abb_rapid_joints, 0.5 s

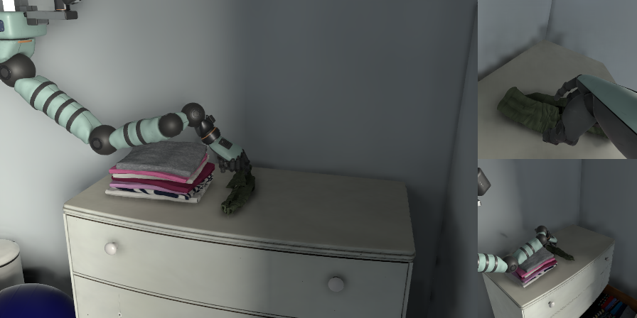R joints 2 51 64 -44 -73 55, 721 92 906, 0 28 -96, 100 -8 -2, 42, tips 15 8 125, 24 85 126, 5 44 74, -11 40 66, -27 37 59. Torso joints 332. Base. Camera 1130 -1313 1447, -26 91 -32, 96 27 1
MoveAbsJ [2.5,50.8,64.4,-44.3,-73.2,55.0], vmax, fine, tool0;
g_MoveTo 41.7;
Set_thumb [14.8,7.7,124.8];
Set_index [23.9,85.0,125.9];
Set_middle [5.0,43.7,74.0];
Set_ring [-11.3,39.9,65.8];
Set_little [-27.0,37.3,59.3];
Set_torso [332.1];
Set_base [0.0,0.0,0.0];

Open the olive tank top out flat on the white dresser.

MoveAbsJ [2.6,49.9,64.4,-43.3,-70.7,55.2], vmax, fine, tool0;
g_MoveTo 43.3;
Set_thumb [14.8,6.1,124.6];
Set_index [24.0,85.7,125.7];
Set_middle [5.0,43.8,74.0];
Set_ring [-11.4,39.9,66.0];
Set_little [-27.0,37.3,59.4];
